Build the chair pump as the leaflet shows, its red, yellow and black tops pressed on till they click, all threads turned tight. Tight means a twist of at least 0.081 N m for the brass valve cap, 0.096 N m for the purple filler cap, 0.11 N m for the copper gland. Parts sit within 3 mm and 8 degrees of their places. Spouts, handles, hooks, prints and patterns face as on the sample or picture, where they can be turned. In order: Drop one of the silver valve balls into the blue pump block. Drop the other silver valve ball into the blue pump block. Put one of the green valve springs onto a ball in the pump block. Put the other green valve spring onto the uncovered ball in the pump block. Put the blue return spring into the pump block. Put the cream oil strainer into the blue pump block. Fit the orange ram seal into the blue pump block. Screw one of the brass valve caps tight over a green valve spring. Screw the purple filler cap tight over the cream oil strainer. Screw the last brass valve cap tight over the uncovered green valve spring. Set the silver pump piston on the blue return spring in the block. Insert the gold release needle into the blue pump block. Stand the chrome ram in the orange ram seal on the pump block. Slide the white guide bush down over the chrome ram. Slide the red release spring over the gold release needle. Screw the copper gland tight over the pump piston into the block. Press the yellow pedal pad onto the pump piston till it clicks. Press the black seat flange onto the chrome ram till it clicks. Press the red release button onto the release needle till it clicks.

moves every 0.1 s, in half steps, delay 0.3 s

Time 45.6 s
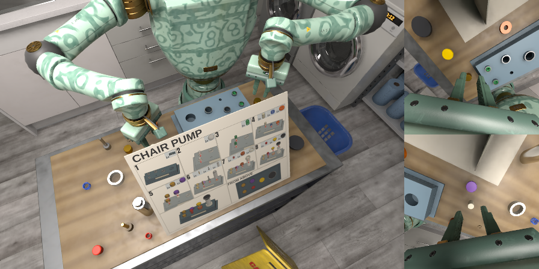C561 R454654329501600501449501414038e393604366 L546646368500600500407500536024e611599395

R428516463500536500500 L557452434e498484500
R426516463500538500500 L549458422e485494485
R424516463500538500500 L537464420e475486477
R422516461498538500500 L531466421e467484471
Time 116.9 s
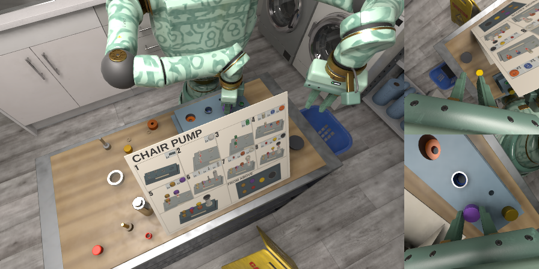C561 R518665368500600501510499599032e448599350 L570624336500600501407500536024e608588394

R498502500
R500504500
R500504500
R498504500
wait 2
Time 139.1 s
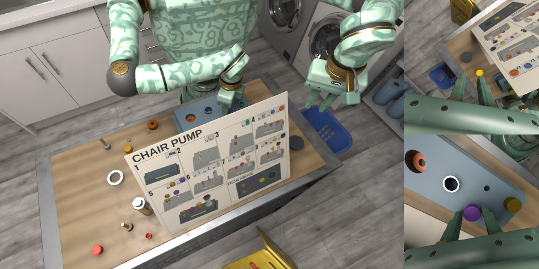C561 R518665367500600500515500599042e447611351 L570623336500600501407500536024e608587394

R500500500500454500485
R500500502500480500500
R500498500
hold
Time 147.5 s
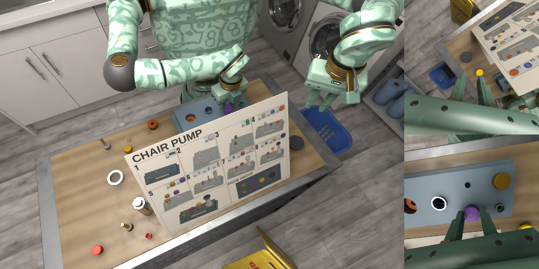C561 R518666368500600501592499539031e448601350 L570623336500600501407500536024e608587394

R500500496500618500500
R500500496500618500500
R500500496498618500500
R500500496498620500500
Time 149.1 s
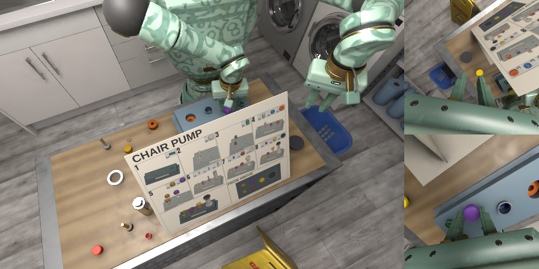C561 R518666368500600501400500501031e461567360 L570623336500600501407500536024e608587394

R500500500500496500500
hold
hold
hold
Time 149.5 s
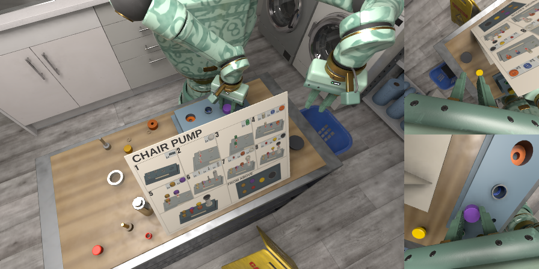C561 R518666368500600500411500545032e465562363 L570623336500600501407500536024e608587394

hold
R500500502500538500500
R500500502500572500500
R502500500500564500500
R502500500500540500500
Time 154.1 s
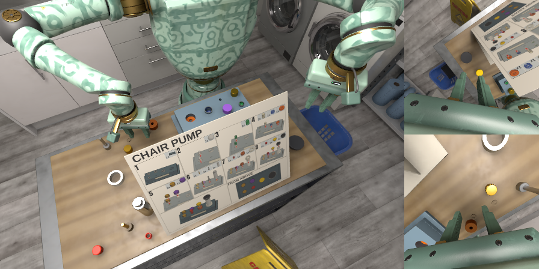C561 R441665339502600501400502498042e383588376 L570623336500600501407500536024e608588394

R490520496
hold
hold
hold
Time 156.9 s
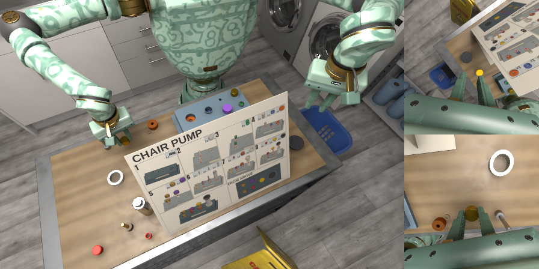C561 R432664337503600498419501441027e376594384 L570624336500600501407500536024e608587394

R532506549496428500500e496500504
R534510547494428500500e502500498
R538512543494426500500e506504492
R542508538494426500500e511502484
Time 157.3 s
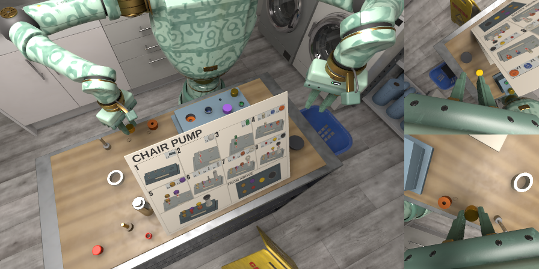C561 R437659345505600496460498408027e375593387 L570624336500600501407500536024e608587394

R545504534494426502500
R549502530494426502500
R551500528494426502500
R553496524494426502500
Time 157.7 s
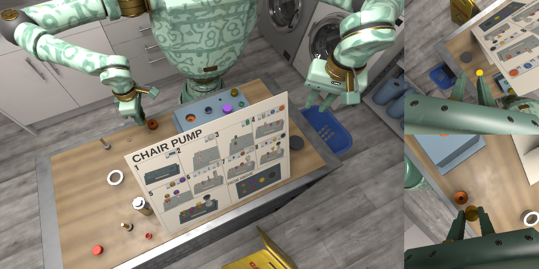C561 R446661355507600495516494401027e376594385 L570623336500600501407500536024e608587394

R555494520494426502500
R559494516494426504500
R561492514494426504500
R561488512494426504500
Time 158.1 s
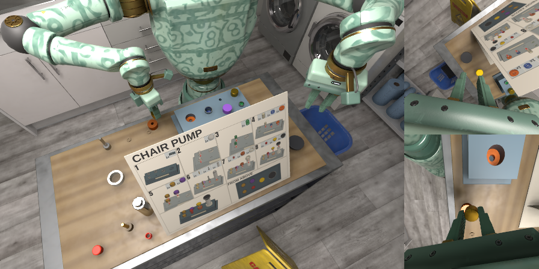C561 R457661361508599494567490426027e382593376 L570623336500600501407500536024e608587394

R560488510494428502500
R562488510494428504500
R567486511494426504500e573488461
R568486509496426504500
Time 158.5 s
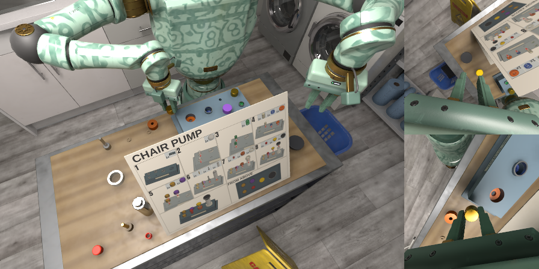C561 R470660364508600494597491475027e395592365 L570624336500600501407500536024e608587394

R572488511496426506500
R577488513496426506500
R583488513498426506500
R589488515500426506500
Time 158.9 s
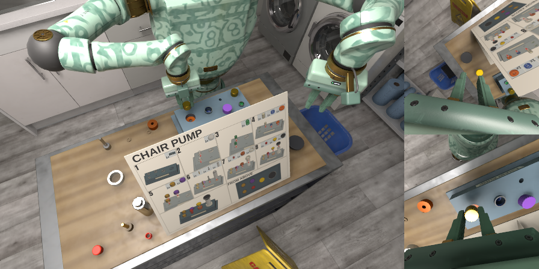C561 R485657366507600495595495532027e410590357 L570624336500600501407500536024e608587394

R595488516500428506500
R601492518500432506500
R599498518502440504500
R593512516502450504500
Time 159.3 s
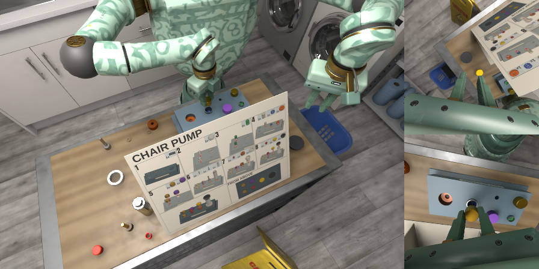C561 R503655369504600497562500578027e432590351 L570624336500600501407500536024e608587394

R579528515502460504500
R550536508502478500500
R518536501500494498500
R502524500
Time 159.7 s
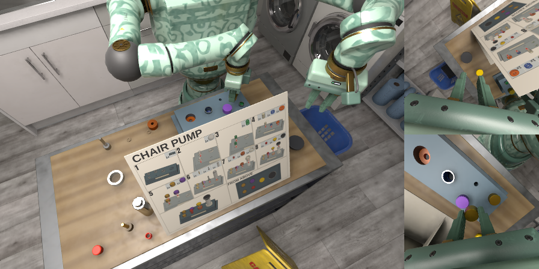C561 R525655373500600500520500598027e456594352 L571624336500600501407500536024e608587394

hold
hold
hold
R498500500
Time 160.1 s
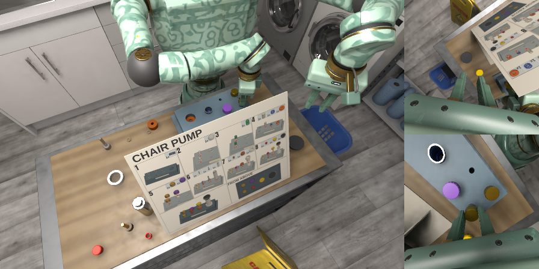C561 R532662374500600501510499600027e463601353 L570624336500600501407500536024e608587394

R498504500
R500508500
R500510500
R498510502
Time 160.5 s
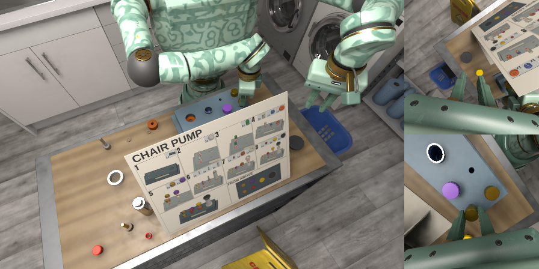C561 R532662374500600501510499600027e462601353 L570624336500600501407500536024e608587394

R498510502
R498510502
R500506500
R500498500
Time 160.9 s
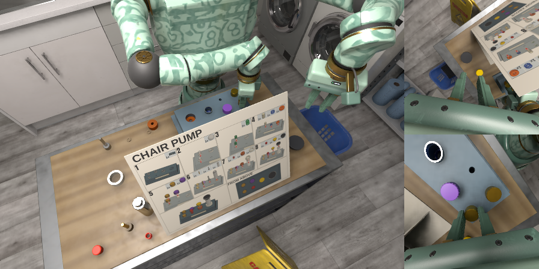C561 R532664374500600501510499600027e462603353 L570624336500600501407500536024e608587394

hold
hold
hold
hold
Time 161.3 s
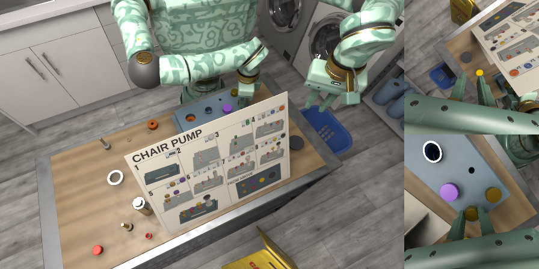C561 R532665374500600501510499600027e462603353 L570624336500600501407500536024e608587394

hold
R500498500498548500500
R500498500498594500500
R500498500500608500500
R500498500498610500500
R500498500498610500500
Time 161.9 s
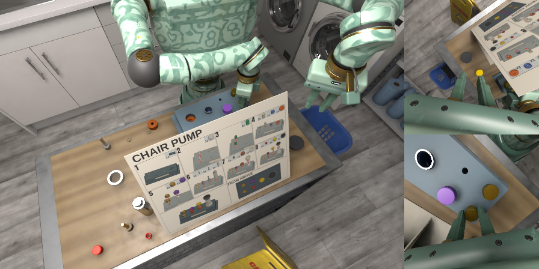C561 R532665374500600501535499594027e463602353 L570623336500600501407500536024e608587394

R500498500500610500500
R500498500498610500500
R500498500498610500500
R500498500500612500500
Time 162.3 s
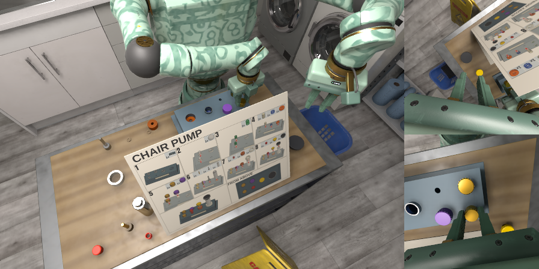C561 R532665374500600501593500536027e464594354 L570624336500600501407500536024e608587394

R500498500500610500500
R500498500500608500500e517452517
R500498500500610500500
R500498500498610500500
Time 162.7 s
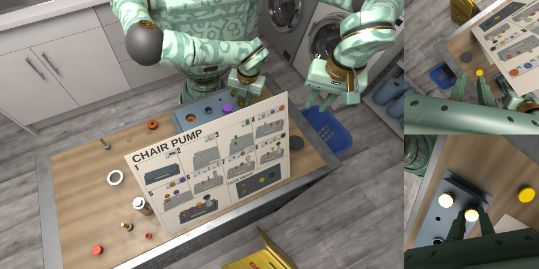C561 R532665374500600501588500453027e466585356 L570624336500600501407500536024e608587394

R498498500498610500500
R498498500500612500500
R498498500500610500500
R498498500498608500500e515474519
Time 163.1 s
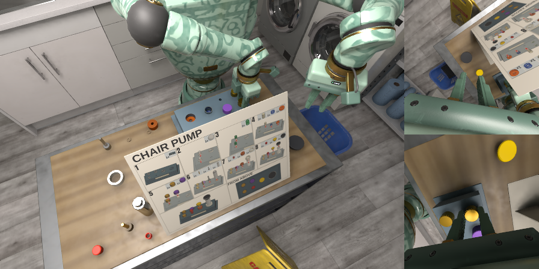C561 R532665374500600501523501403027e470576359 L570624336500600501407500536024e608587394

R500498500500610500500e506490508
R498498500500610500500e500500500
R498498502498610500500e498502498
R500498502500610500500e498502498
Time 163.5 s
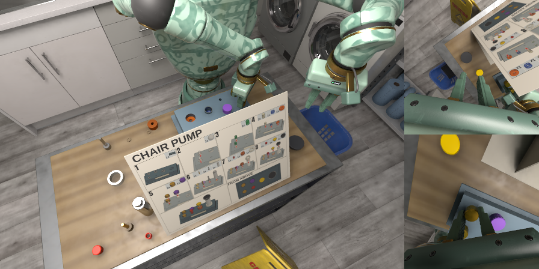C561 R532666374500600500442501418027e474568364 L571624336500600501407500536024e608587394

R500498502500608500500e500500500
R500498502500608500500
R500498502500604498500
R500498502500564498500
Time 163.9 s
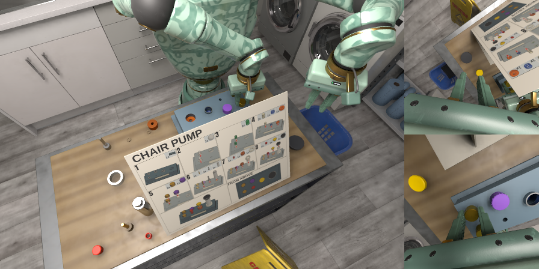C561 R532666374500600500401500489027e474568364 L570623336500600501407500536024e608587394

R500496502500520500500
hold
hold
R500498502500500500510
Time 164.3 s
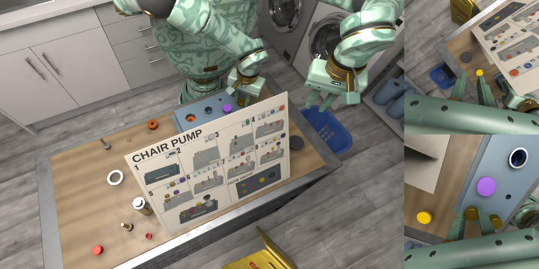C561 R532666374500600500412500548027e476564367 L570624336500600501407500536024e608587394

hold
hold
hold
R500498500500490500500
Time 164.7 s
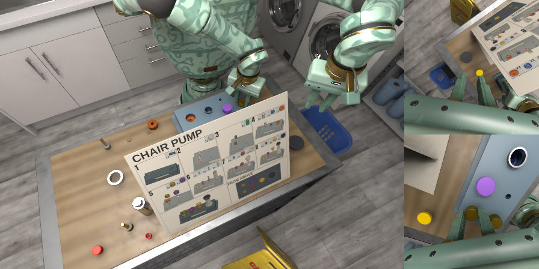C561 R532666374500600500412500548037e476564368 L570623336500600501407500536024e608587394

R500498500500450500500
R500498502500410500500
R500500502500392500500
R498500500500388500500
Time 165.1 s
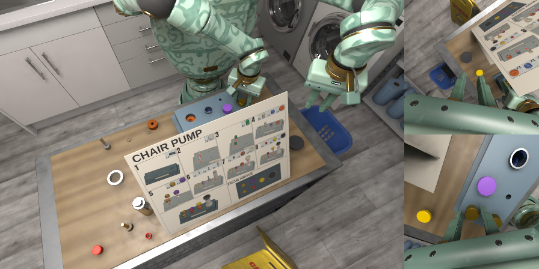C561 R532665374500600500409500540037e476565367 L571624336500600501407500536024e608587394

R500500500500388500500
R500500502500388500500
R500500502498388500500
R500498500498388500500
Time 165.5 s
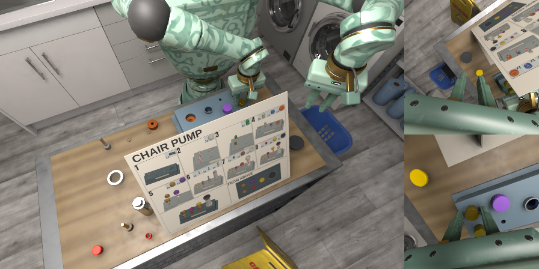C561 R532665374500600501408500460037e471573361 L570624336500600501407500536024e608587394

R498498502500388500500
R498500502500388500500
R500500500500388500500
R500500502500388502500
